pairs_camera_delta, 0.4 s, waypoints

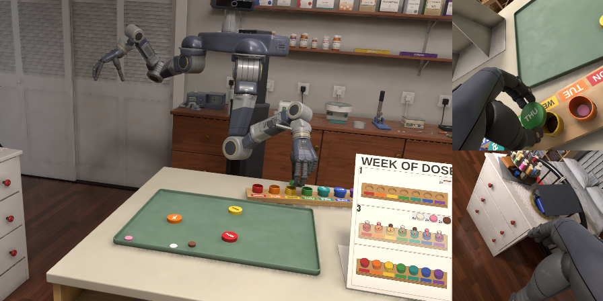R -536 -331 1735, -7 96 27, -93 3 -35, 96, tips 15 -12 123, 21 106 124, 4 106 125, -13 107 122, -28 104 102. L 232 100 1250, -8 96 27, -7 -27 96, 35, tips 15 -20 125, 23 -69 126, 6 -69 125, -10 -43 56, -22 -42 51. Base. Camera 1290, 7 -96 -27

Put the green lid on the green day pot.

R: position x=+0 y=+0 z=+0 thumb thumb_x=+0 thumb_y=+0 thumb_z=+0 index index_x=+0 index_y=+0 index_z=+0 ring ring_x=+0 ring_y=+0 ring_z=+0 | L: position x=+45 y=+0 z=+15 rotation rx=+0.2 ry=+0.1 rz=-0.2 grip=-15 thumb thumb_x=+1 thumb_y=-16 thumb_z=-3 index index_x=+0 index_y=+9 index_z=-2 middle middle_x=+0 middle_y=+7 middle_z=-2 ring ring_x=+0 ring_y=+0 ring_z=+0 little little_x=+1 little_y=+1 little_z=+1 | base forward=+0 left=+0 turn_left=+0.0
